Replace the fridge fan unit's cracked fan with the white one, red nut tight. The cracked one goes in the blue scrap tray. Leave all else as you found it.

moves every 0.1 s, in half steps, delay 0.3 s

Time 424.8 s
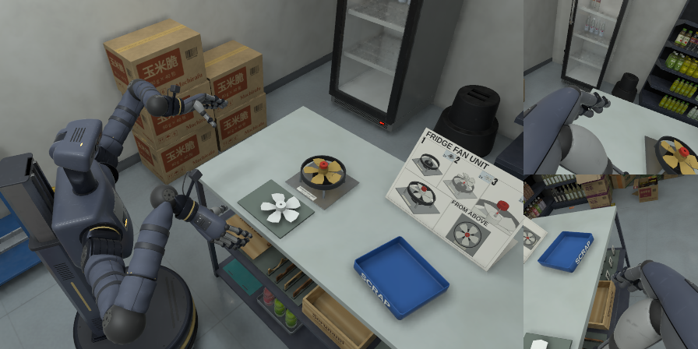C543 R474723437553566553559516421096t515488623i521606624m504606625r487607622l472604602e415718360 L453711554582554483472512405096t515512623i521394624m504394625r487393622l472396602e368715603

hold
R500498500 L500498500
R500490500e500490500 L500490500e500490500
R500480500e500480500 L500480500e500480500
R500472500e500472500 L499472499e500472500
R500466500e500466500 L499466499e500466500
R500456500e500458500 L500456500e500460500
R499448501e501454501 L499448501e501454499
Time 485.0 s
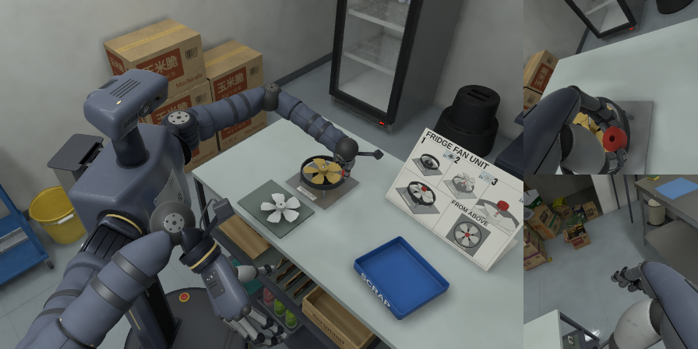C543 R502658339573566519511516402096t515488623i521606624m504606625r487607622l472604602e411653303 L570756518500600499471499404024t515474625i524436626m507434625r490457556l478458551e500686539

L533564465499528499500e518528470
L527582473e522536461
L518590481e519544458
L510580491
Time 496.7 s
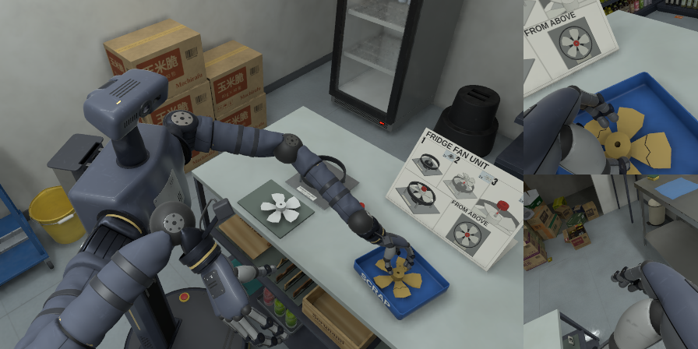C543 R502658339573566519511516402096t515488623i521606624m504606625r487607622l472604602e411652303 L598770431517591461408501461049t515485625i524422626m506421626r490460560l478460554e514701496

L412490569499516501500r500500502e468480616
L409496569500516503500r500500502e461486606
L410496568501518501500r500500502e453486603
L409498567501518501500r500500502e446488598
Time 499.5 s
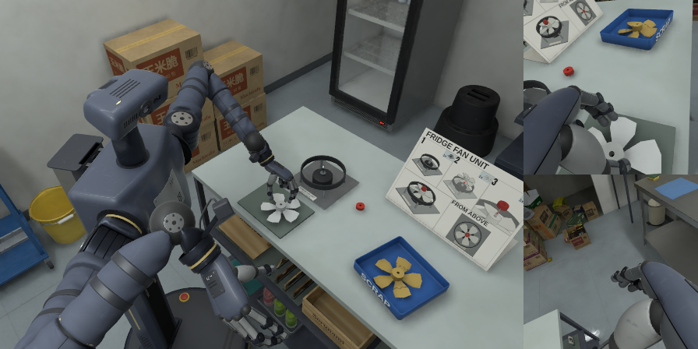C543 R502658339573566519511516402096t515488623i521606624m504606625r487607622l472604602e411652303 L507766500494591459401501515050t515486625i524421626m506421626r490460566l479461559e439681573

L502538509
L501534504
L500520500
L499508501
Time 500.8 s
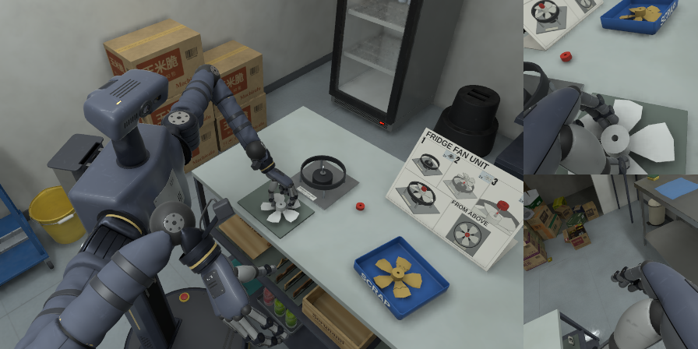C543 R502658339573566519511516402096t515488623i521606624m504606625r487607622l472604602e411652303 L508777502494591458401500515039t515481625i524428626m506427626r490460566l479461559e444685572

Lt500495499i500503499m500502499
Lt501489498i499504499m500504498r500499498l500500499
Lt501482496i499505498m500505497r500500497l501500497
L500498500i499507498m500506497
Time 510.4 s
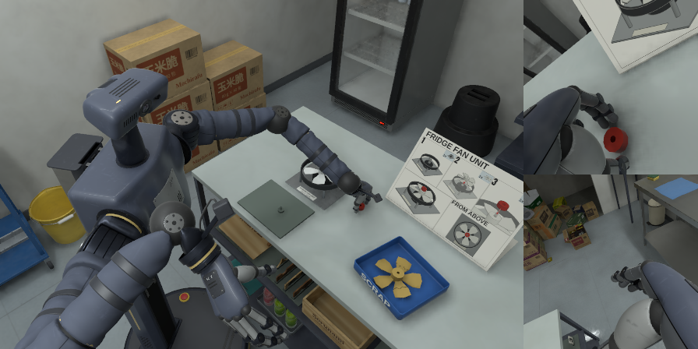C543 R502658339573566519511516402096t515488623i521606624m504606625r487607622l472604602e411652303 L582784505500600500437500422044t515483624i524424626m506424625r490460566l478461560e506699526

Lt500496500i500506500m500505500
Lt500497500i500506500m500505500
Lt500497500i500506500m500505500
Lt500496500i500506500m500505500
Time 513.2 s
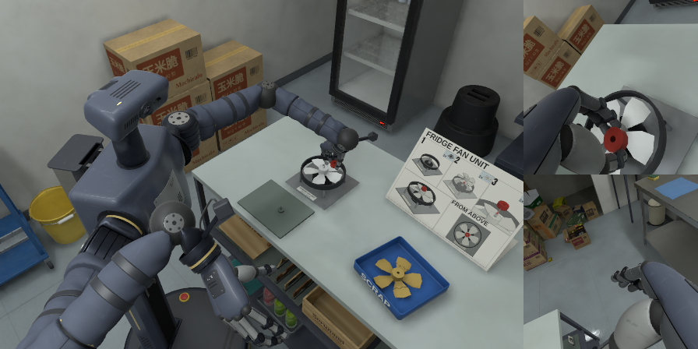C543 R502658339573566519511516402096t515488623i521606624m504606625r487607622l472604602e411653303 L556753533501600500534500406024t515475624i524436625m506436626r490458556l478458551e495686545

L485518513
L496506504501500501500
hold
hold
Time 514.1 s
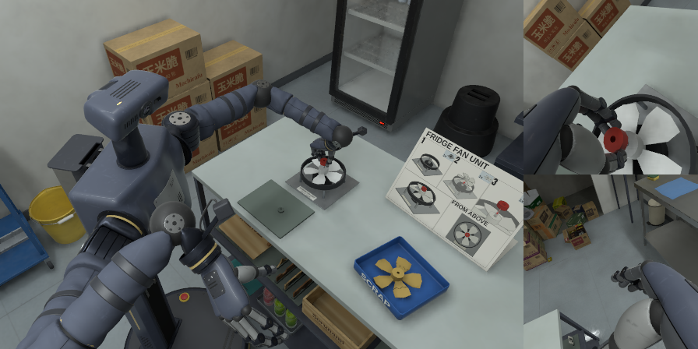C543 R502658339573566519511516402096t515488623i521606624m504606625r487607622l472604602e411653303 L550758540500600500544501410024t515475624i524436625m506436626r490458556l478458551e492688549

L500506500
L500508500t502486497r500499500
L500510500
L500510500
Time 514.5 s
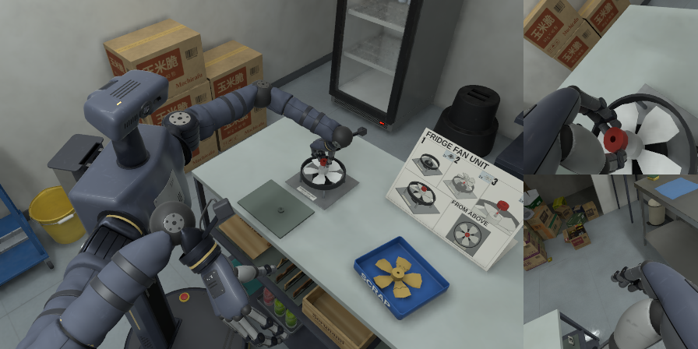C543 R502658339573566519511516402096t515488623i521606624m504606625r487607622l472604602e411653303 L550758540500600500544500410024t515475624i524436625m506436626r490458556l478458551e492688548

L500500500
hold
hold
L500498500
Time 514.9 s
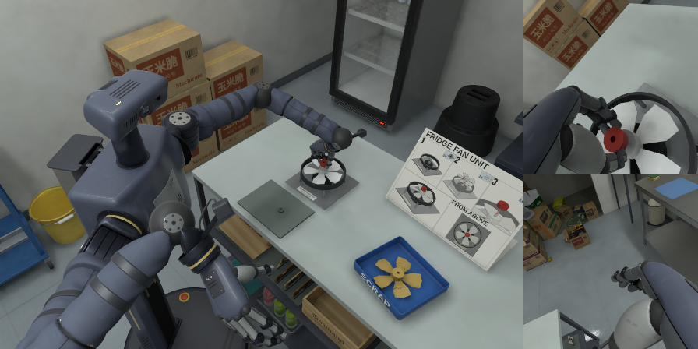C543 R502658339573566519511516402096t515488623i521606624m504606625r487607622l472604602e411653303 L550760540499600500544501410024t515475624i524436625m506436625r490457556l478458551e492689548

hold
hold
hold
L500496500
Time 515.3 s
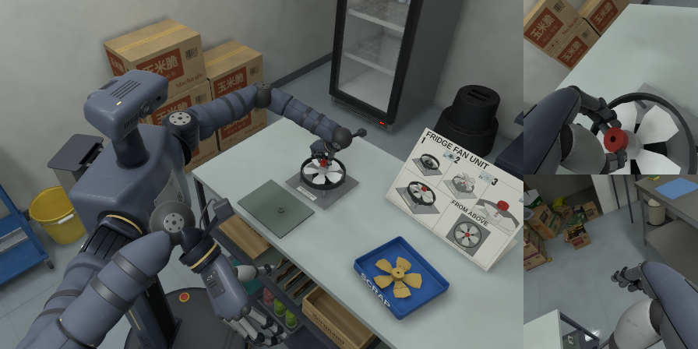C543 R502658339573566519511516402096t515488623i521606624m504606625r487607622l472604602e411653303 L550759540500600500544500410024t515475624i524436625m506436626r490457556l478458551e492689548

L500490500
L500490500
L499498501
L499504501
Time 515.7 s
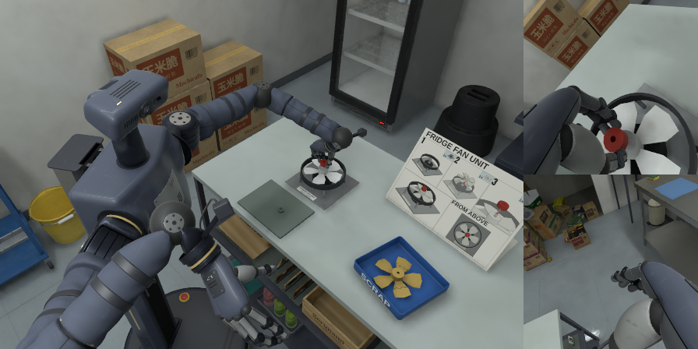C543 R502658339573566519511516402096t515488623i521606624m504606625r487607622l472604602e411653303 L550759540500600500544500410024t515475624i524436625m506436626r490457556l478458551e492688548

L500508500
L500508500
L499508499
L500510500
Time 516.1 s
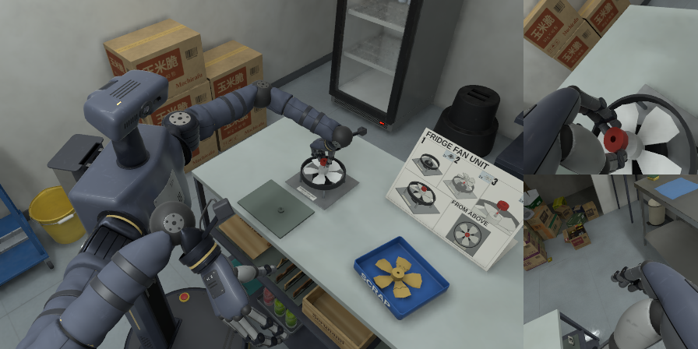C543 R502658339573566519511516402096t515488623i521606624m504606625r487607622l472604602e411653303 L550758540500600500544500410024t515475624i524436625m506436626r490457556l478458551e492688549

L500510500
L500506500
hold
hold
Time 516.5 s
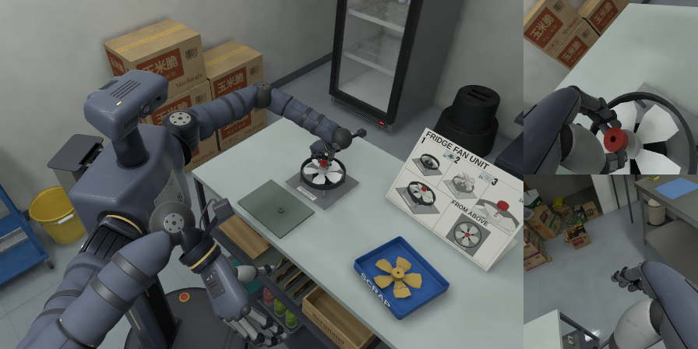C543 R502658339573566519511516402096t515488623i521606624m504606625r487607622l472604602e411653303 L550761540499600500544501410024t515475624i524436625m506436626r490457556l478458551e492689548

L500502500499514499500
L500502500499532499500
L501502501499564499500
L501502501500594500500
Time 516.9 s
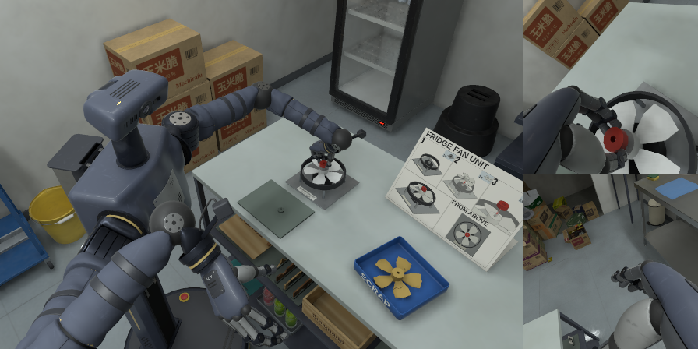C543 R502658339573566519511516402096t515488623i521606624m504606625r487607622l472604602e411653303 L550761540500600500541500409024t516475624i524436625m506436626r490457556l478458551e491689549

L501502501501608499500
L501502501500612500500e422484554
L501502501500612500500
L500502500499610499500
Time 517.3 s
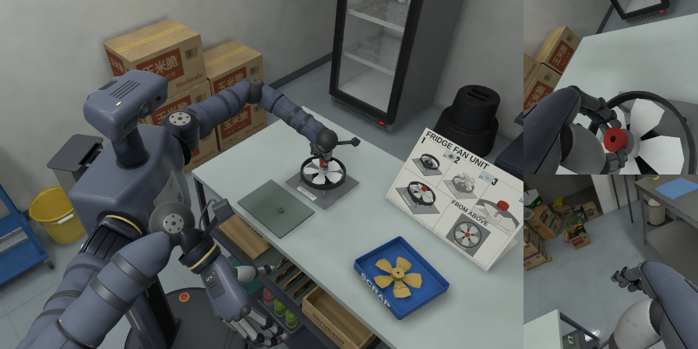C543 R502658339573566519511516402096t515488623i521606624m504606625r487607622l472604602e411653303 L550761540500600500481500402024t516475624i524436625m506436625r490457556l478458551e481688558

L500502500499608499500
L500502500500606500500
L500502500500590500500
L499502501499574499500
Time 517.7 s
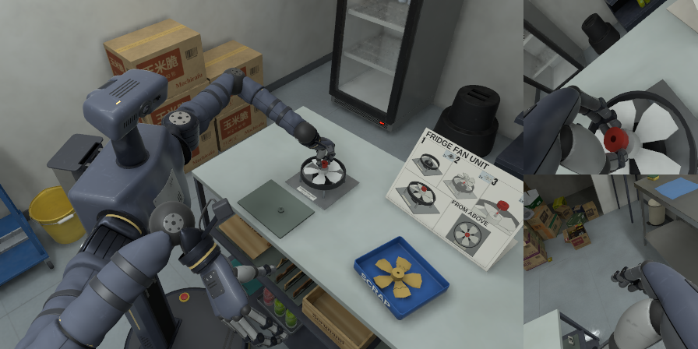C543 R502658339573566519511516402096t515488623i521606624m504606625r487607622l472604602e411653303 L550761540499600499415499447024t516475624i524436625m506437625r490457556l478458551e464685567

L499502501499566499500
L499502501500562500500t499486496m500506497
L499502501499558501500
L500502503499556501500
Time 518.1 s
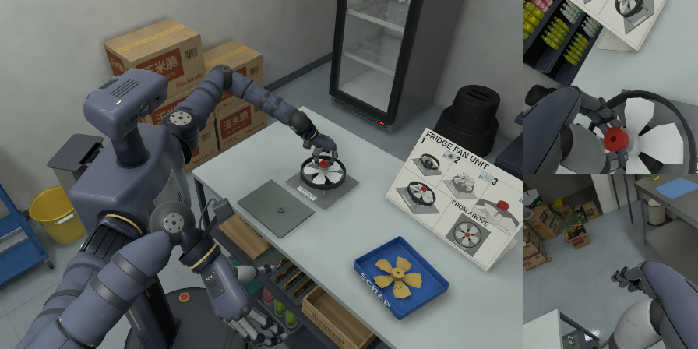C543 R502658339573566519511516402096t515488623i521606624m504606625r487607622l472604602e411653303 L550761540500600500400500504024t517475624i524436625m506436625r490457556l478458551e457684570

L500502503500556500500
L500502503500560500500
L500502503500566500500
L500502503500570500500
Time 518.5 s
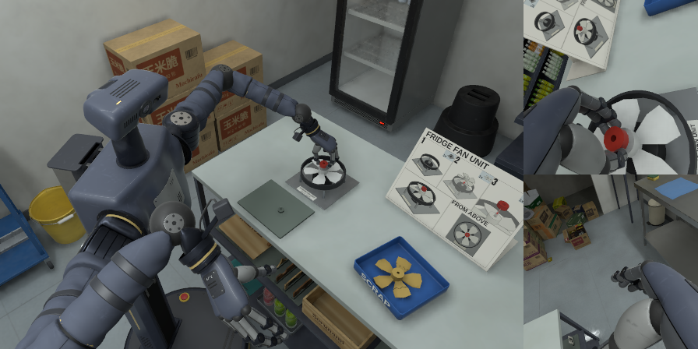C543 R502658339573566519511516402096t515488623i521606624m504606625r487607622l472604602e411653303 L550761540499600500411499545024t516474624i524436625m506436625r490457556l478458551e458684569

L500502503499580501500e556508479
L500502503499596501500
L501500501500608500500
L501502501500610500500e602516437
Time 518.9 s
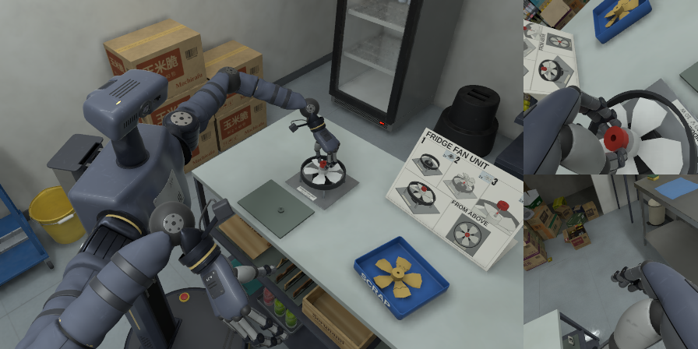C543 R502658339573566519511516402096t515488623i521606624m504606625r487607622l472604602e411653303 L550761540500600500445499584024t516474624i524435625m506436625r490457556l478458551e466686566

L500502503501612501500
L500500503501612501500t498488497
L500500500503590503500
L500500500503548503500
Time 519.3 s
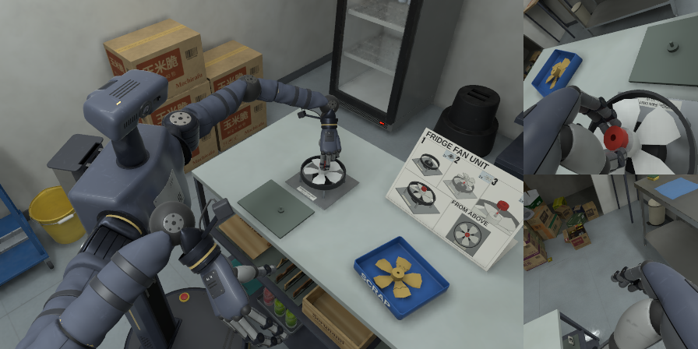C543 R502658339573566519511516402096t515488623i521606624m504606625r487607622l472604602e411653303 L550761540501600500523500597024t516473624i524435626m507435625r490457556l478458551e486689554

hold
hold
hold
L500500503501490501500t500493499i499505499m500504499
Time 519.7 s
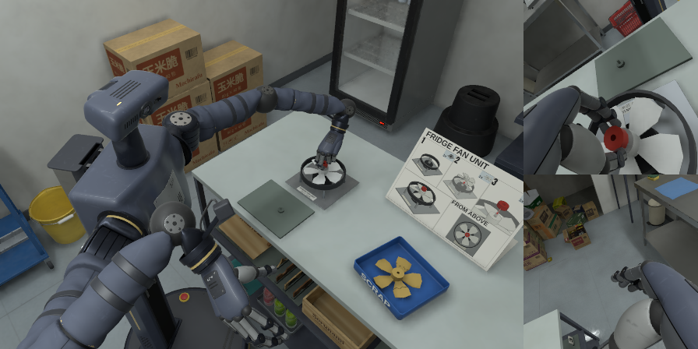C543 R502658339573566519511516402096t515488623i521606624m504606625r487607622l472604602e411653303 L550761540500600500560500580024t516474624i524435625m507435625r490457556l478458551e495691545

L499500501500476500500t500499500i500501500m500501500
L499502501500444500500t501501500i500498500m500499500e463488542
L500502503500414500500t501502500i500497500m500498500
L500500503500400500500t501503500i500496500m500496500
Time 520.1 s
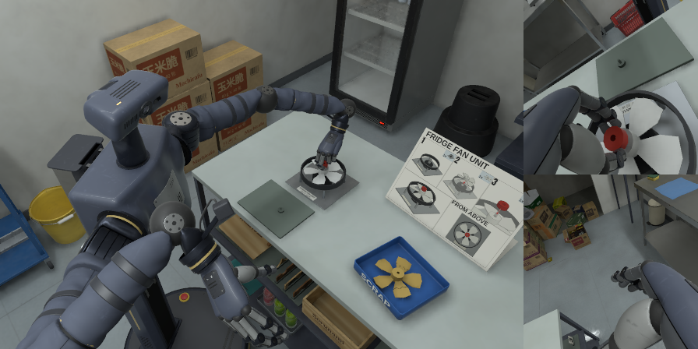C543 R502658339573566519511516402096t515488623i521606624m504606625r487607622l472604602e411653303 L550761540500600501553500585025t515475624i524435626m507435625r490457556l478458551e493691547

L499498501499398499500t500505500i500492500m500493500r500501502l500501501
L499498501499398499500t500503500i499493499m500493499l500502504
L500498500499398499500t500502500m500496499r500502506l501503504
L499498499499408499500i499499500m500499500r500501504l501501505
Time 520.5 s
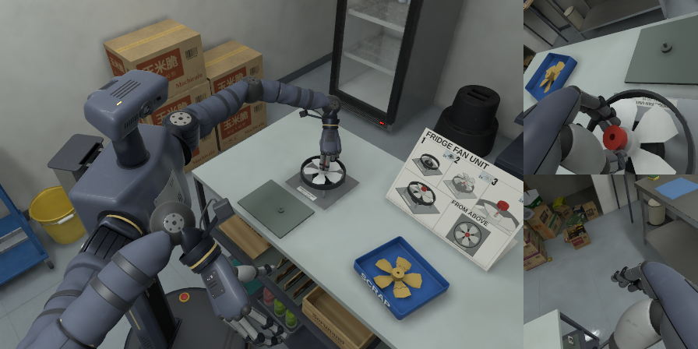C543 R502658339573566519511516402096t515488623i521606624m504606625r487607622l472604602e411653303 L550762540499600501488499599033t515478624i525430626m507430626r490457556l478458551e477688560

L499500499499420499500
L499500499500428500500r500500502l500500502
L499498499500436500500i500501500r500500502l500500502
L501498499499442499500r500500502
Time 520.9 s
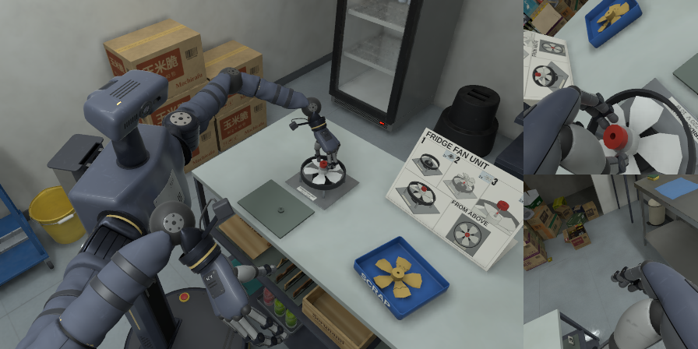C543 R502658339573566519511516402096t515488623i521606624m504606625r487607622l472604602e411653303 L549762540499600500433499574039t515480624i524425625m507426625r490459561l479461556e465686567

L501500499499444499500r500500502l500500502
L499500499500442500500r500500502
L499500499500440500500
L500500500500440500500r500501501l501500501
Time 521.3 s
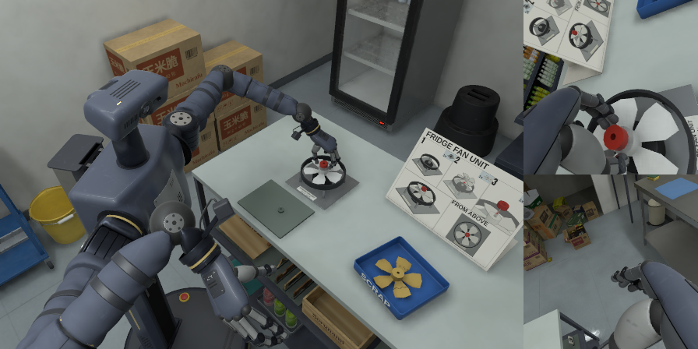C543 R502658339573566519511516402096t515488623i521606624m504606625r487607622l472604602e411653303 L549762540499600499405499531039t515480624i523426625m507426625r490459564l478461558e456684570

L501500501500436500500
L501500501501424499500
L503500500501414499500e546504485
L501500499500406500500
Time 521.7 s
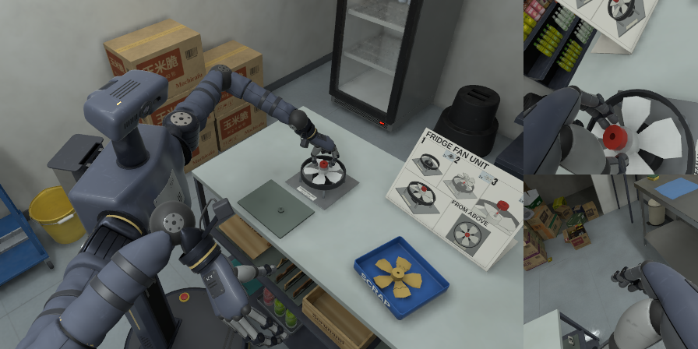C543 R502658339573566519511516402096t515488623i521606624m504606625r487607622l472604602e411653303 L549762540499600499401499487039t515480624i523426625m507426625r490460566l479461560e457684569

L501498499500400500500e575504470
L500500500501398501500
L501498501501398501500
L499502501500398503500e579506450
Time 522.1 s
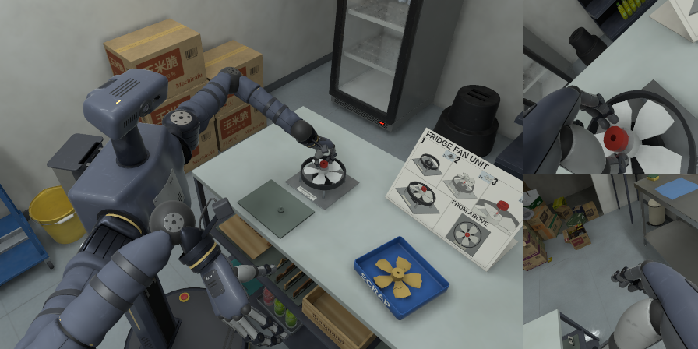C543 R502658339573566519511516402096t515488623i521606624m504606625r487607622l472604602e411652303 L549762540501600499425499434039t515480624i523426625m507426625r490460566l479461560e465685567

L499502499500398503500
L499500499500396503500
L499502499500402503500
L499502499500436503500
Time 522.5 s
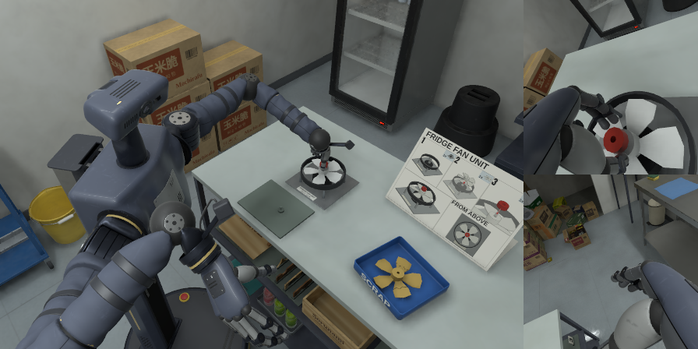C543 R502658339573566519511516402096t515488623i521606624m504606625r487607622l472604602e411653303 L550761540502600500499500400039t515480624i523426625m507426625r490460566l479461560e484687555

L499500499499476501500
hold
L500498500500500500500
hold
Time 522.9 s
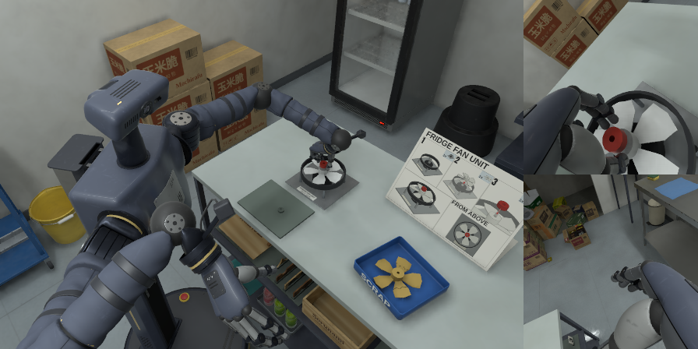C543 R502658339573566519511516402096t515488623i521606624m504606625r487607622l472604602e411653303 L550762540500600500546500411039t515480624i523426625m507426625r490460566l479461560e492690548

Lt500497500i500503500m500504500
Lt500496500i500505500m500505500
Lm500505500
L500500500500504500500t500497500i500505500m500505500
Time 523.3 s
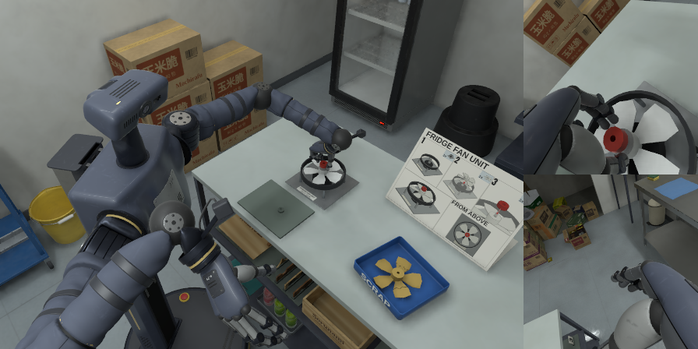C543 R502658339573566519511516402096t515488623i521606624m504606625r487607622l472604602e411653303 L550761540500600500546500411038t515479624i523427625m507427625r490460566l479461560e492690548

Lt500497500i500505500m500505500
L500500500500508500500t500497500i500505500m500505500
L500500500500512500500t499501500i500505500m500501500
L500500500500520500500t500499500i500501500m500502499e495490507
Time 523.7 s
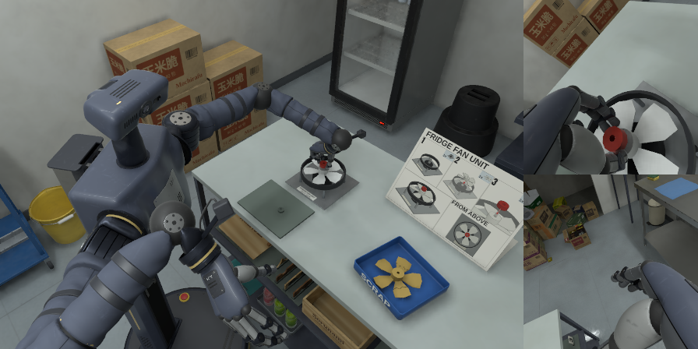C543 R502658339573566519511516402096t515488623i521606624m504606625r487607622l472604602e411653303 L550761540500600500544500410028t516476624i523433625m507433626r490460566l479461560e492690548

L500500500500534500500t500493498i500503499m499504498r500500499l500500499
L501500501500564500500t501486497i499505498m499506498r500500497l500500497
L501500501500592500500t500485497i499506498m500507498
L500498500500604500500i499506498m500507498r500500497l501500497
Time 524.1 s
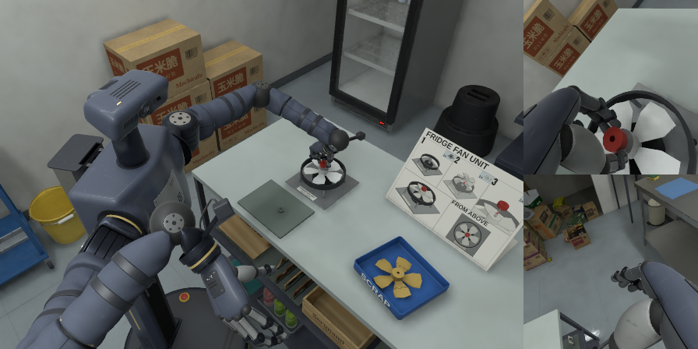C543 R502658339573566519511516402096t515488623i521606624m504606625r487607622l472604602e411653303 L550762540500600500529500404026t516476624i524435626m506434625r490460566l479461560e490688550

L499498501500606500500r500500497l501499498
L500500503500608500500l501499498
L500500503499608499500t500486496r500500497l500500498
L499498501499604499500
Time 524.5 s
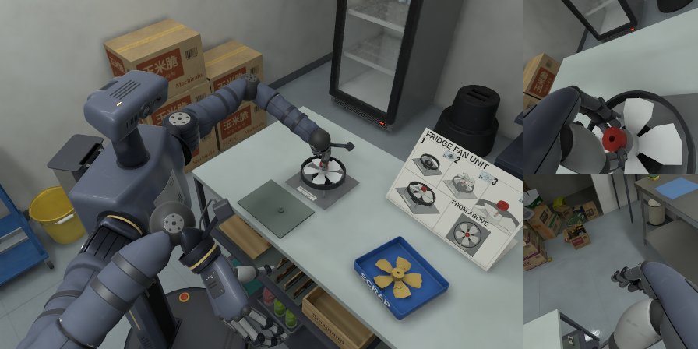C543 R502658339573566519511516402096t515488623i521606624m504606625r487607622l472604602e411653303 L550762540500600500467500406024t516474624i524436625m506435625r490460562l479461556e481687558

L500500503500600497500r500499497l500500498
L500500503499588499500
L500498503499572499500
L501500504499564499500r499499499l500499498
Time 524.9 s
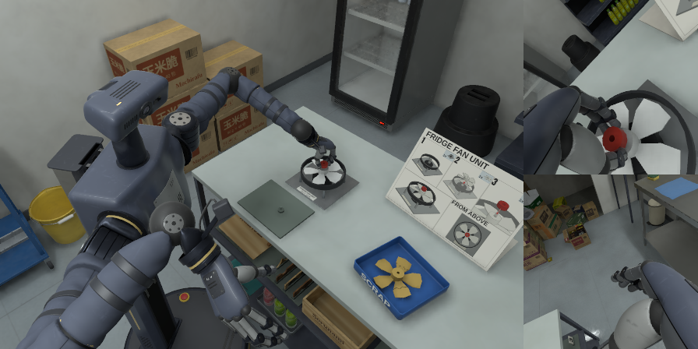C543 R502658339573566519511516402096t515488623i521606624m504606625r487607622l472604602e411653303 L550762539499600500410499457024t516474624i524435625m506435626r490460559l479460554e464685567

L501500504499560499500
L501498504499558501500
L501498504499556501500t498487496r500499499l500499499
L501500504499556499500
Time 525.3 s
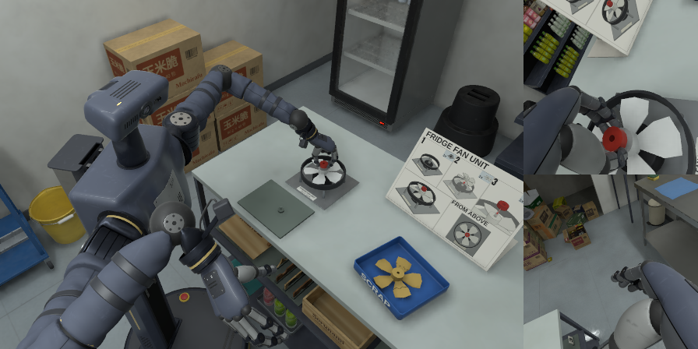C543 R502658339573566519511516402096t515488623i521606624m504606625r487607622l472604602e411653303 L550762539500600500401500510024t517474624i524435625m506435625r490459557l479459552e456684570

L501500504499558499500
L501498504499564501500
L503498503499568501500e545500487
L503498503499576501500
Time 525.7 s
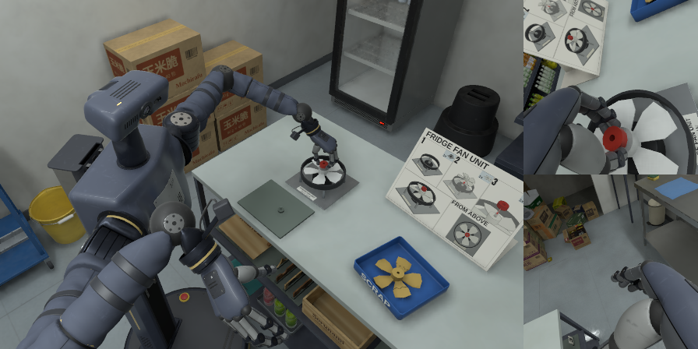C543 R502658339573566519511516402096t515488623i521606624m504606625r487607622l472604602e411653303 L549762540500600501414500550024t517474624i524435625m506435626r490458556l478458551e457685569

L503498503499590501500t497487497i499507498r500499499
L503498503499602501500e591512452
L503498500499608501500
L504498502500610500500
